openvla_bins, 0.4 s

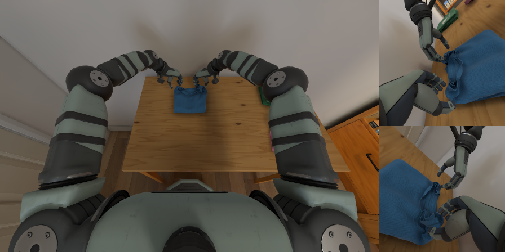R 61 -225 703, 0 49 87, -88 -41 23, 36, tips 13 15 104, 18 64 105, 3 64 105, -11 64 102. L -76 -228 704, 0 50 87, -86 44 -25, 37, tips 13 -14 104, 18 -64 105, 3 -64 105, -10 -64 103. Base. Head 0 60. Camera 563, 0 -49 -87

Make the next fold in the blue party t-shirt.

127 132 121 128 141 151 96 128 131 128 128 126 128 128 127 128 128 124 128 129 132 121 128 115 105 97 128 124 127 128 130 128 128 128 128 128 131 128 128 128 128 128 128
